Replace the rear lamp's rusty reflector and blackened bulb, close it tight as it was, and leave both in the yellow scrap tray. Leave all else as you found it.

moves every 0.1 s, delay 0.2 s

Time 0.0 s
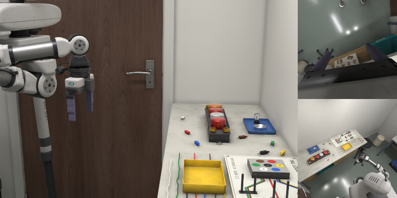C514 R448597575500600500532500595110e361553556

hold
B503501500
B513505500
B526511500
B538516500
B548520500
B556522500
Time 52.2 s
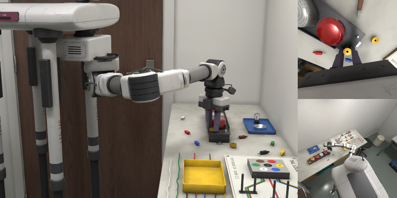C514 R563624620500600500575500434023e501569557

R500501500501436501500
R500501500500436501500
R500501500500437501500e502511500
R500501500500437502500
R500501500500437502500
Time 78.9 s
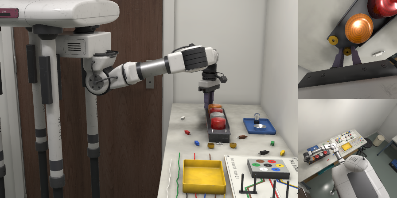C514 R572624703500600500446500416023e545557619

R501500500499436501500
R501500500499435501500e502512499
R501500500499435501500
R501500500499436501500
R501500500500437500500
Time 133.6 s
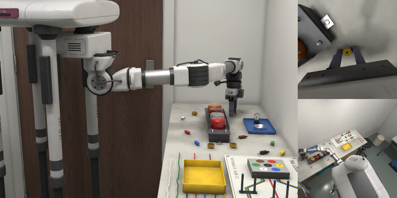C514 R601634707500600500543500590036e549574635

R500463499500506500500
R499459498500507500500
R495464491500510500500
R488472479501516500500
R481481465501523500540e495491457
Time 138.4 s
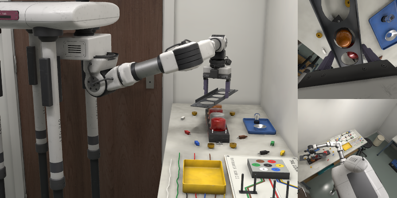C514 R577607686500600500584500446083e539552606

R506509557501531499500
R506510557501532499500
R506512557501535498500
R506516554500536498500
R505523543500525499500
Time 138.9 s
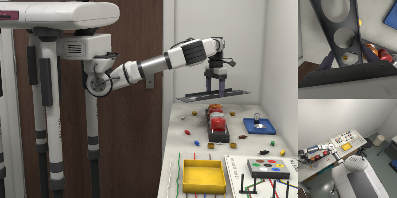C514 R580612715499600500542500409083e545553634

R504530529
R503536513501502500500
R501537503
R501530499
R500519499
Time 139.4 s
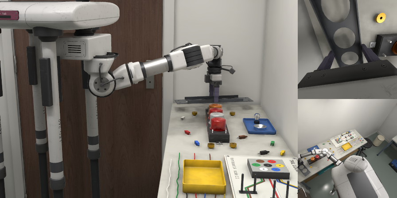C514 R583625735500600500508500400083e545561654

R500509500
R500502500499500499500
hold
hold
R500500500500500500500
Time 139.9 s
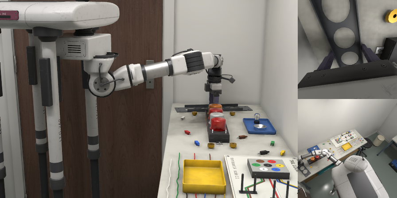C514 R583634734499600500507500400083e546565654

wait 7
R500499500500500500515
R500500500
hold
hold
hold
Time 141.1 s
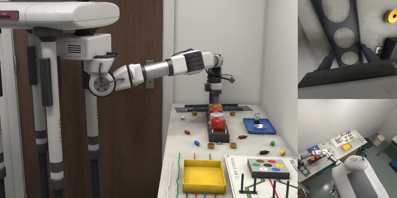C514 R583634734499600500507500400088e546565654

R500491500500497499500
R500477500500493499500
R499467494499490499500
R498465484499488500478
R497469471500478500500
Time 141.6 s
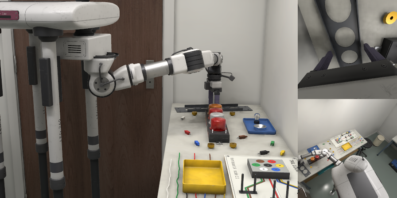C514 R583630734500600500512500401098e546563653

R495475459500465501500
R494480450499458501500
R493484447499459501500
R493486446499460501500
R493488446499460501500
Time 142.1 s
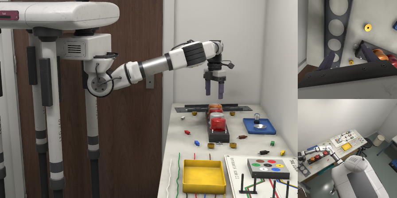C514 R580615718501600500556499417077e545555636

R494493450499462501500
R495501457499466502500
R497514470499474502500
R498526484500482501500
R499532494500489500500
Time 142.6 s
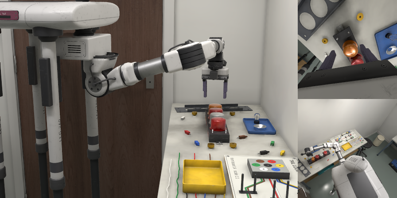C514 R577611693501600500596499471076e541554611

R500530499500494500478
R500520500499497500500
R500509500
R500502500
hold
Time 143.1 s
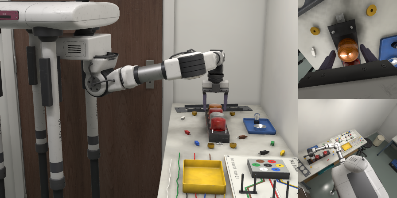C514 R576624688501600500599499490076e542561606

hold
hold
hold
R500486500501500500495
R500472500
R500462499500500501500
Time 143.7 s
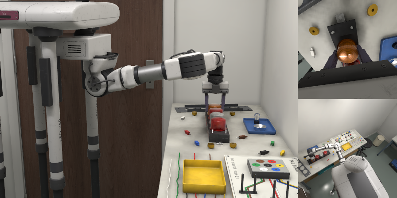C514 R576624688501600499599499490058e542561607

R499463497
R499473490
R499486482
R498499476
R498507476
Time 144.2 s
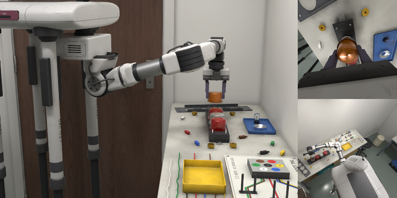C514 R576609687500600500600500490057e539554606

R499507484
R500503494
hold
hold
R501495510
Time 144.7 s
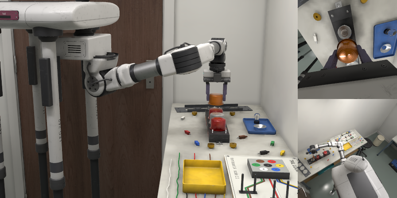C514 R575610678500600500600500490057e536554598

R502492520501500500500
R502497526
R502507523
R501521515
R500530507
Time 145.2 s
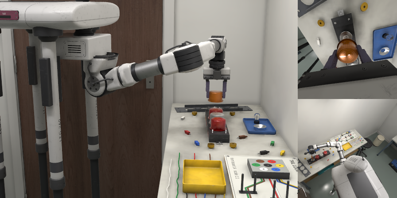C514 R576608684500600500600500490057e538554603

R499530502
R500524501
R500519500
R500516500
R500509500
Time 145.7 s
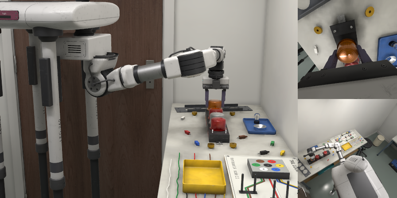C514 R576620688500600501600500490057e541559606

R500503500
hold
hold
R500502500500500500519
hold
hold
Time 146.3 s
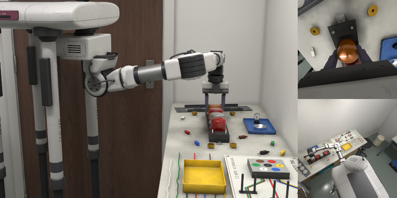C514 R576624688500600501600500490057e542561606

hold
R500501500500500501500
hold
hold
hold
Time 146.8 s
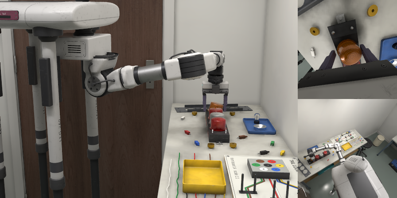C514 R576624689501600500600499490076e542561606

R499501494
R499501484
R498500473
R498499465
R497498465
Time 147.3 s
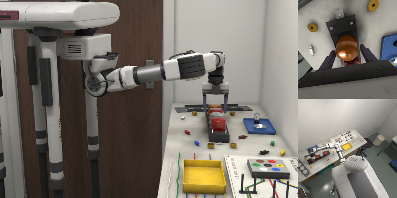C514 R576624684500600500600500490076e541561604

R498499471
R498499481
R499500492499500501500
R500500498
hold
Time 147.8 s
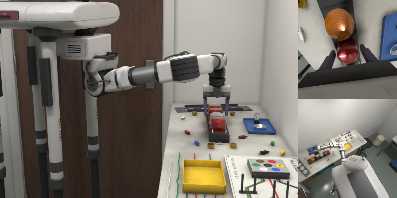C514 R575624670500600501600500490076e534560591

R500500500500500500478
hold
hold
hold
hold
hold
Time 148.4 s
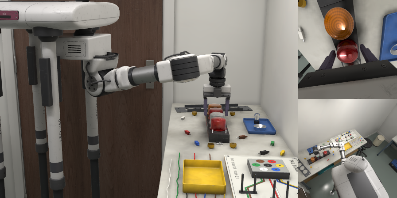C514 R575624670500600500600500490071e534560591

hold
hold
R500500500500500500496
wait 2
R500486500e499497500
R500472500
R500462499
R500462497
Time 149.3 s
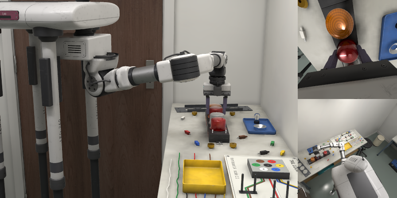C514 R575620670500600500600500490057e534560591

R500473490
R499487482
R498500476
R498506476
R498506484
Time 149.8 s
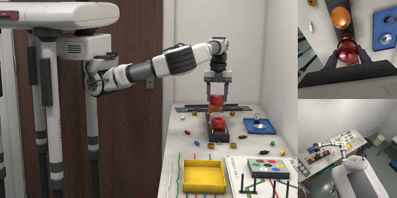C514 R574607665500600500600500490057e531554589

hold
R500501500
hold
hold
hold
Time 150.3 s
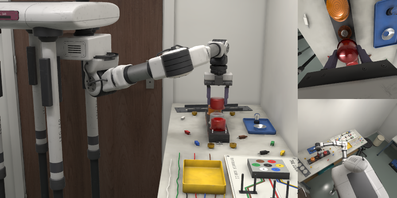C514 R574609660500600500600500490057e528555584

R486500507
R471500514
R460501521
R456503523
R458510522
R464517518
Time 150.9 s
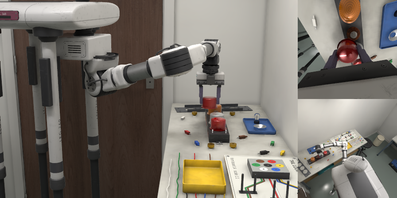C514 R564610665500600500600500490057e527553584

R478527511501500500500
R490534505
R497536501
R499533500
R500525500
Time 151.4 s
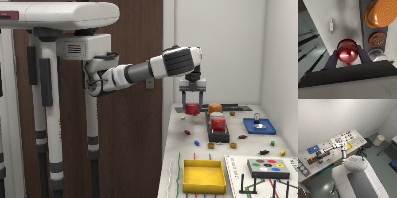C514 R549620673500600500600500490057e529555586

R500517500
R500508500
hold
R501501500
hold
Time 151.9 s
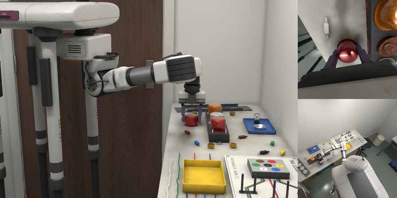C514 R549632673500600500600500490057e531560586

R501501500500500500510
R500501500500500500505
hold
hold
hold
hold
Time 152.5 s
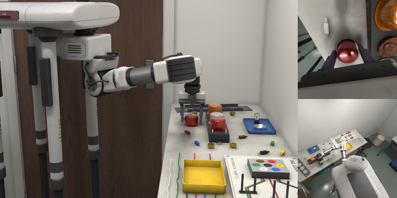C514 R549632673500600500600500490062e531560586

R500497500499500500510
R501484500
R501470500
R502462500
R506463499500500500469
R518472499
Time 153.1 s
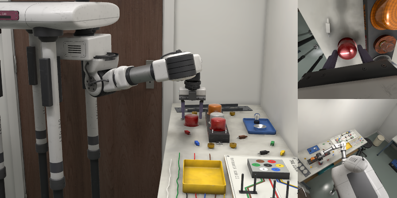C514 R549626673500600500600500490068e530557587

R531483498
R543495496
R548503496
R543508496
R533509497
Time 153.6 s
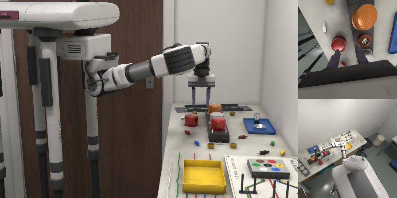C514 R558614672500600500600500490047e530553588

R518506498
hold
hold
hold
hold
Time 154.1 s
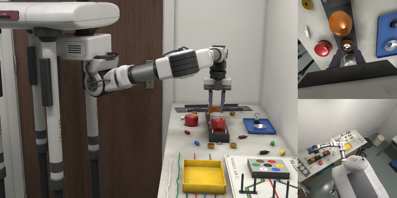C514 R575616670499600500600501490037e534557592

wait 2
R500508500
R500515499
R500517499
R500513500500500500483
R499508500
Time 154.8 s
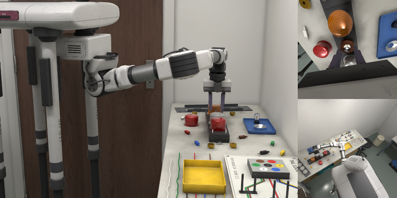C514 R575619670500600500600500490037e534558592

hold
R500500500
hold
R500499500500500500494
R500499500500496500500
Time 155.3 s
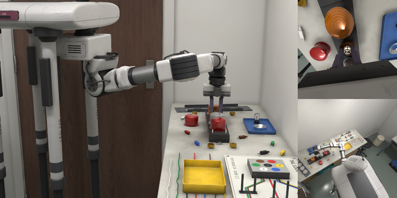C514 R574623670500600500600500490024e534560591

R500498500500476500500
R500497500500455500500
R500497501500444501500
R500496501500442501500
R500496501500441501500
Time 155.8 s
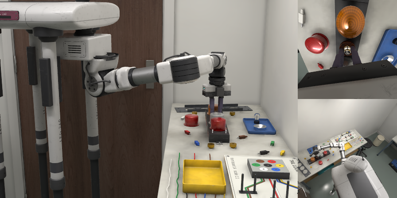C514 R575623670501600500595500531023e534561591

R500496500500441501500
R500496500499441501500
R500496500499446501500
R500495501499466501500
R500495501499486501500
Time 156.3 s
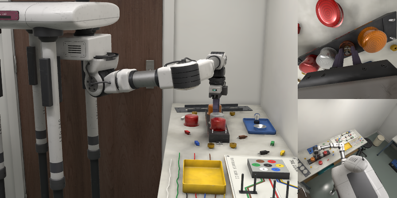C514 R575623670501600500521500598023e535566590

R500498500
R500501500500500500500
hold
hold
R500483500e499497499
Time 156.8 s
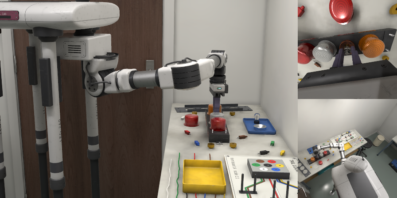C514 R575621670500600499500501600023e536566591

R499467501e499488502
R495462505
R488469512
R478480523
R468490533
